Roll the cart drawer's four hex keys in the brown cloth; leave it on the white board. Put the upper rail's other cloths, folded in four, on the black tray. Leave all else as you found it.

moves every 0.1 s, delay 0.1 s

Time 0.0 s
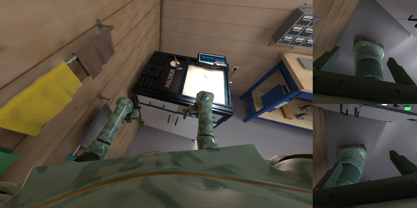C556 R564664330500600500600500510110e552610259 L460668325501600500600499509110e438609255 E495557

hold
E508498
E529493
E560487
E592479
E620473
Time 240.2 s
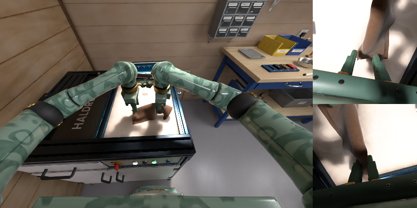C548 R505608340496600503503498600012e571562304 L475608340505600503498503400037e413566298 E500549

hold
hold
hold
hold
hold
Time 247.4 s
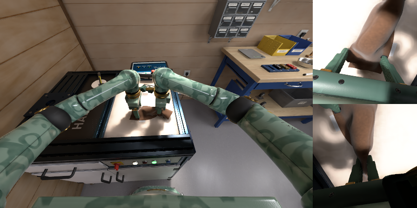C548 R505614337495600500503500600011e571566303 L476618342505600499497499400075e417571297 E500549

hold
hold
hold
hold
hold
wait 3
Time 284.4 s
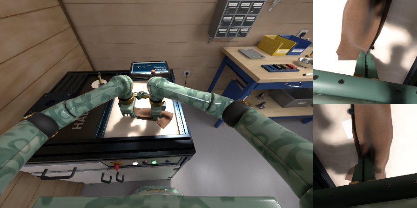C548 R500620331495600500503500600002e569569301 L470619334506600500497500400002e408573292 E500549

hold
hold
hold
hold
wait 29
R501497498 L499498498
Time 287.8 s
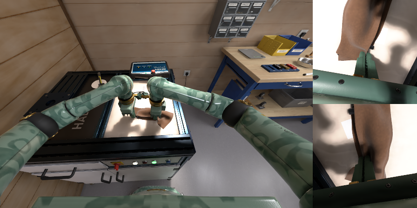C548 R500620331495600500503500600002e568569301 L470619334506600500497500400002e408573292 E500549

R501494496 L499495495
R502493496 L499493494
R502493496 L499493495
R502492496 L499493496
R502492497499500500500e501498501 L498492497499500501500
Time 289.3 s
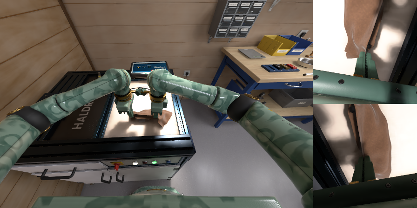C548 R500610327494600496502504600002e571564303 L469611329506600496497496400002e405567294 E500549

hold
hold
hold
hold
hold
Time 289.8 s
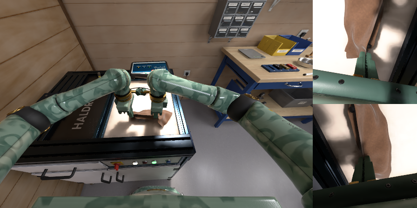C548 R500610327494600496502504600002e571564303 L469611329506600496497496400002e405567294 E500549

hold
hold
hold
hold
hold
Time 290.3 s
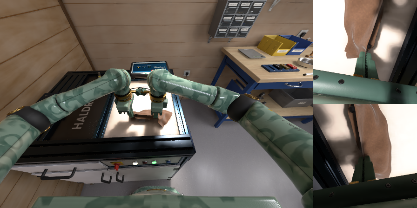C548 R500610327494600496502504600002e571564303 L469611329506600496497496400002e405567294 E500549

hold
hold
hold
hold
hold
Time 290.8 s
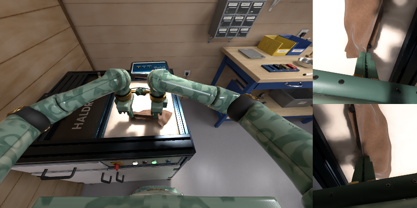C548 R500610327494600496502504600002e571564303 L469611329506600496497496400002e405567294 E500549

hold
hold
hold
hold
hold
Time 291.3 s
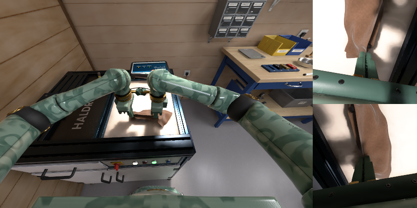C548 R500610327494600496503504600002e571564303 L469611329506600496497496400002e405567294 E500549

hold
hold
hold
hold
hold
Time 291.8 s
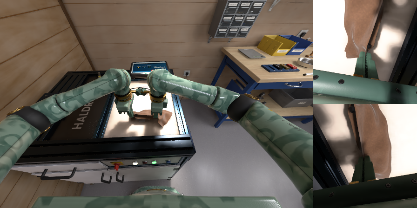C548 R500610327494600496503504600002e571564303 L469611329506600496497496400002e405567294 E500549

hold
hold
hold
hold
hold
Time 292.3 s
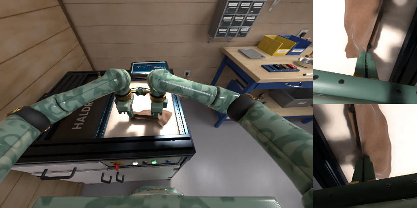C548 R500610327494600496503504600002e571564303 L469611329506600496496496400002e405567294 E500549

hold
hold
hold
hold
hold
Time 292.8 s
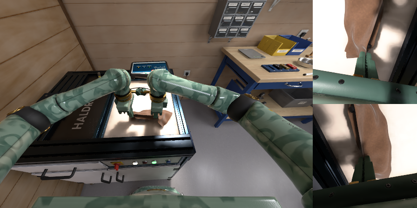C548 R500610327494600496503504600002e571564303 L469611329506600496496496400002e405567294 E500549

hold
hold
hold
hold
hold
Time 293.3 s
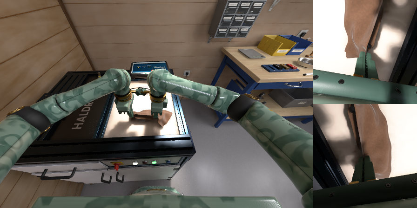C548 R500610327494600496503504600002e571564303 L469611329506600496496496400002e405567294 E500549

hold
hold
hold
hold
hold
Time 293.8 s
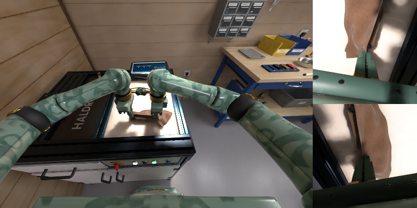C548 R500610327494600496503504600002e571564303 L469611329506600496496496400002e405567294 E500549

hold
hold
hold
hold
hold
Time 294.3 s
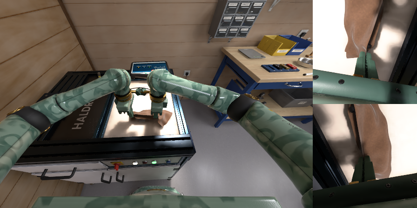C548 R500610327494600496503504600002e571564303 L469611329506600496496496400002e405567294 E500549

hold
hold
hold
hold
hold
R501500500 L499499500
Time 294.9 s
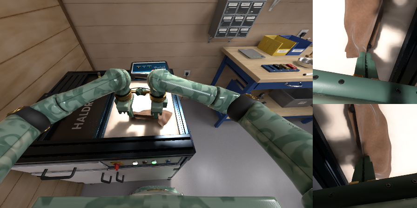C548 R500610327494600496503504600002e571564303 L469611329506600496496496400002e405567294 E500549

R500500500 L501499500
hold
L500500500
L500500500500500500500
hold
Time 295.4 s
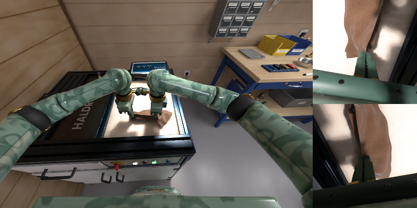C548 R500611327495600496503504600002e570564303 L470610329505600496497497400002e405567294 E500549

hold
hold
hold
hold
hold
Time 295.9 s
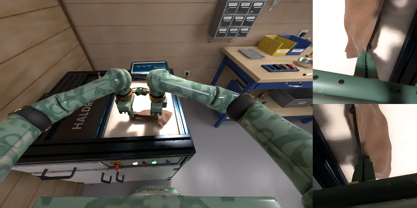C548 R500611327495600496503504600002e570564303 L470611329505600496497496400002e405567294 E500549

hold
hold
hold
hold
hold
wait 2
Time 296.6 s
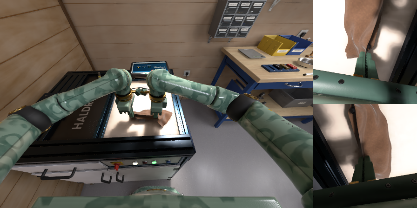C548 R500611327495600496503504600002e570564303 L470611329505600496497496400002e405567294 E500549

hold
hold
hold
R500501498505500500500 L500501498505500500500
R500502497509501500500 L499502497509499500500e494510491
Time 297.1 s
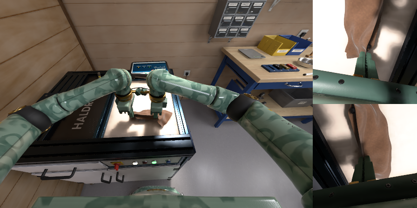C548 R500611327495600496503504600002e570564303 L470611329505600496497496400002e405567294 E500549

R500503495510501500500 L499503496511499500500
R500503496511500500500 L500504496511500500500
R500503497511500499500 L500503497510500500500
R500503496510501499500 L500503497510499500500
R500504496510501500500 L500504496511499500500
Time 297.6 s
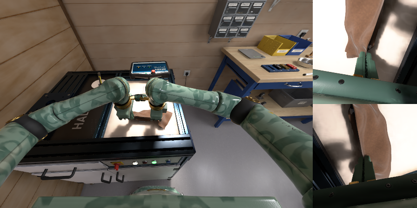C548 R500612326495599516504484599002e573567302 L470613327506599515498515401002e402572289 E500549

R500505496510500500500 L499504496511500500500
R500505496510500500500 L500504497510500500500
R500504497510501499500 L500504497510499500500
R501504497510501499500e500509496 L500504496510499500500
R500505496511500500500 L499504496510500500500
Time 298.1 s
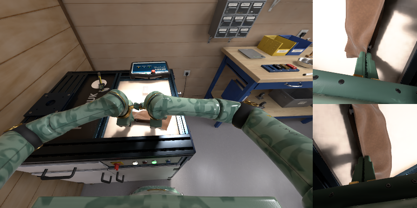C548 R500615324496594534505466594002e574570300 L470615326506594535499535406002e399577284 E500549

R500504496511500500500 L499504497510500500500
R501504497509501499500 L500504497510499500500
R500502498505501499500 L500502498506499500500
R500501499502500500500 L500500499502500500500
hold
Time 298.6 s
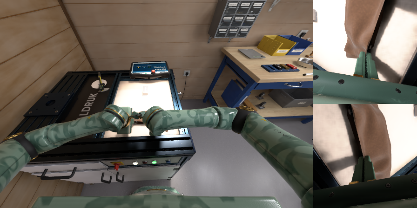C548 R500617323497587549505451587002e574574298 L470617324506587549500549413002e397582279 E500549

hold
hold
hold
R501500499497500500510 L499500499498500500510
R501500498495500500507 L499500498495500500507
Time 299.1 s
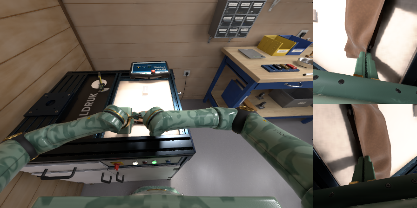C548 R500617323496586550505450587002e574574298 L470617324506587550500550413002e397582279 E500549

R500501498494500500500 L500501498494500501500
R499500498494500500504 L501501498494500501503
R500500497494499500500 L501500497494500500500
R500500497494499500508 L500500497494501500506
R500501497493500500500 L500501497493501500500
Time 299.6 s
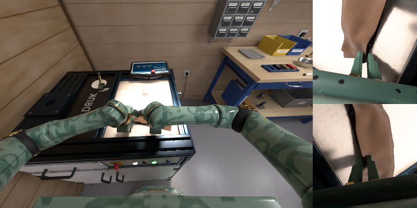C548 R500618321496591540505460591012e574573299 L470618323506591540500540409011e398580281 E500549

R500501496492500500506 L500501497492500500506
R500501496492500500500 L500501496492500500500
R500501496492500500506 L500501495492500500506
R500501496492499500500 L500501496492501500500
R500501496493499501506 L500501496492501500506
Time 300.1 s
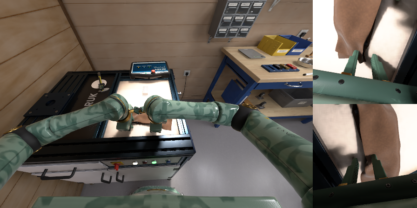C548 R500618320496596528505472596030e574572299 L470618322506596528499528404029e399578283 E500549

R500501496493500501500 L500501496492500500500
R500501496493500500500 L500501496493500501500
R499500497495499500500 L500500498496500501500
hold
hold
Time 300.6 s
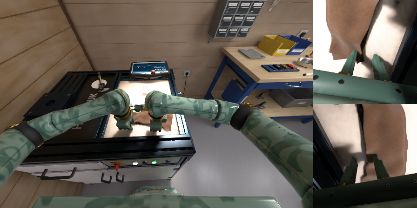C548 R500619318495599514503486599036e574571300 L470619320505599514498514401035e400576285 E500549

R502494500499500500500 L500495500499500500500
R503489500498500500503 L500490500498500500500
R504487501498500500500 L500488501498500500500
R505487501498500500506 L501489501498500500495e502496504
R509489503497500500500 L505492502
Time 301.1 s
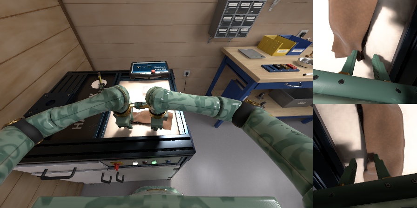C548 R500616318495599512503488599039e575569301 L470616320505599512498512401035e400573287 E500549

R513493506497500500505 L510495502499500500500
R515494507497500500500 L513496503
R516494506497500500505 L514496504499500500494
R515494506497500500500 L513496503
R515494506496500500504 L512496503
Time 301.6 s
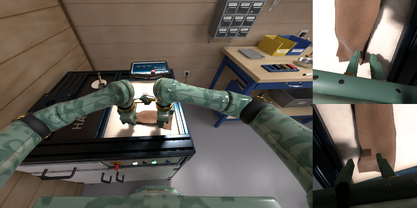C548 R507611321495600506503494600052e580565301 L475613322505599509498509400024e405572291 E500549

R515494506496500500500e510498498 L512496503
R515495506497500500500 L512497503500500500497
R510497504 L508501502
R504498502499500499503 L503506501
R501499500500500499500 L501509500
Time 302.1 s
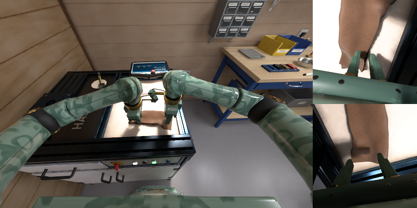C548 R515608324494600500503500600056e586563300 L481612323505599509498509400021e411571295 E500549

R501500500 L500510500
R502500500 L501510500
R502499500 L501508500
R501499500 L500505500
hold
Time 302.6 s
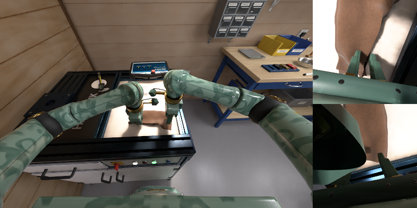C548 R516608324495600500503500600059e586563300 L481616324505599509498509400021e412574293 E500549

hold
hold
hold
L499501500498500500500
L499502500497501500500
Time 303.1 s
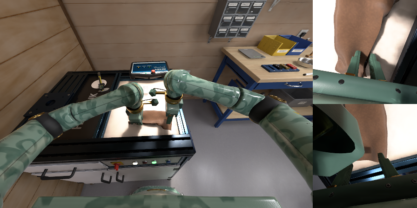C548 R516608325495600500503500600059e586563300 L481617324505599509498509400021e412575293 E500549

L499503500497501500500
L499503500497500500500
hold
L500500500499500500500
hold
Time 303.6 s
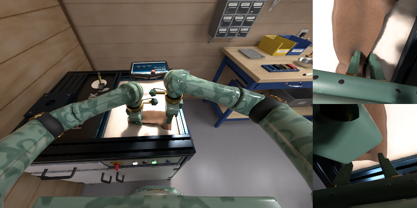C548 R516608325495600500503500600059e586563300 L481619324505600504497504400021e412575293 E500549

hold
hold
hold
L500498499500503501500
L500496499500505503500
L500495499501506504500
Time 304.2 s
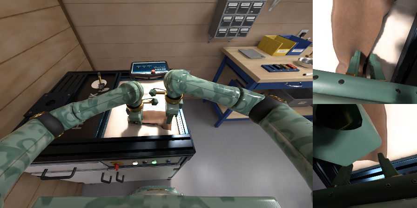C548 R516608325495600500503500600059e586563300 L481618324504600503494503400021e412575294 E500549

L500495498501507503500
L500496499501510501500
L500499500501511500500e502505498
L500500501501512500500
L501500501501512500497
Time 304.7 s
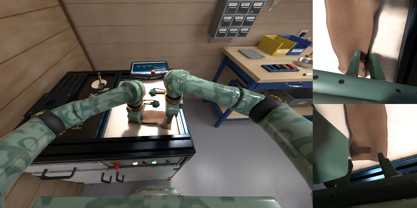C548 R516608325495600500503500600059e586563300 L481617324501600505477505403021e413574295 E500549

L501500501501512500500
L500500501502511499500
L500503500503507499500
L500505500504502499500
L500503500
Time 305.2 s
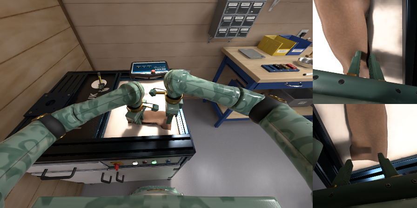C548 R516608325495600500503500600059e586563300 L481618325503600508460509409018e413576293 E500549

L500501499
hold
hold
L500501500502500499500
L500502500503500498500
L500503500504500498500
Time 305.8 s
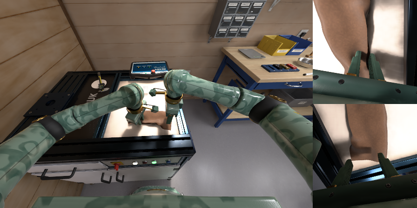C548 R516608325495600500503500600059e586563300 L481619325505599511460512409018e412578292 E500549

L500503500504500499500
hold
hold
hold
hold
